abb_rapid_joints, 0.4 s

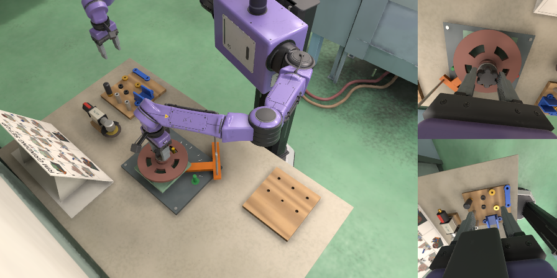R joints 136 59 44 97 80 101 -110, 510 -359 1021, 0 0 -100, -96 -26 0, 59. L joints 99 36 82 85 -49 -106 -85, 564 158 971, 0 0 -100, 21 -98 0, 47. Torso joints 736. Base. Camera 735 807 1965, -28 -50 -82, -84 54 -4
T_ROB_R: MoveAbsJ [136.3,59.5,43.9,96.5,80.1,100.8,-109.8], vmax, fine, tool0;
T_ROB_R: g_MoveTo 59.2;
T_ROB_L: MoveAbsJ [99.0,35.6,82.1,84.9,-48.7,-106.3,-85.5], vmax, fine, tool0;
T_ROB_L: g_MoveTo 46.5;
Set_torso [736.1];
Set_base [0.0,0.0,0.0];

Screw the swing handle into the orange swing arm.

T_ROB_L: MoveAbsJ [99.0,35.7,82.2,85.1,-48.6,-106.5,-86.6], vmax, fine, tool0;
T_ROB_L: g_MoveTo 59.2;
